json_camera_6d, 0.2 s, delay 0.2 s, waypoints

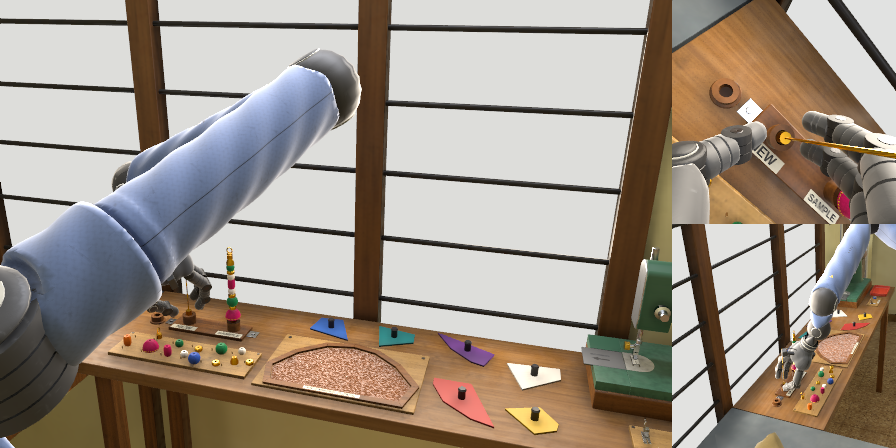R -341 179 1391, 10 64 76, 87 -42 25, 33, tips 0 -29 176, 15 27 178, -15 28 178. Camera 1493, 1 -94 -33
{"arm": {"position": [-0.341, 0.179, 1.391], "rotation": [-0.481, -0.637, 0.603, 0.871, -0.423, 0.248], "gripper": 0.033, "thumb": [0.000, -0.029, 0.176], "index": [0.015, 0.027, 0.178], "middle": [-0.015, 0.028, 0.178]}}

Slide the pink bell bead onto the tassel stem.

{"arm": {"position": [-0.335, 0.181, 1.331], "rotation": [-0.484, -0.636, 0.601, 0.871, -0.420, 0.256], "gripper": 0.033, "thumb": [0.000, -0.029, 0.176], "index": [0.015, 0.026, 0.178], "middle": [-0.015, 0.027, 0.178]}}
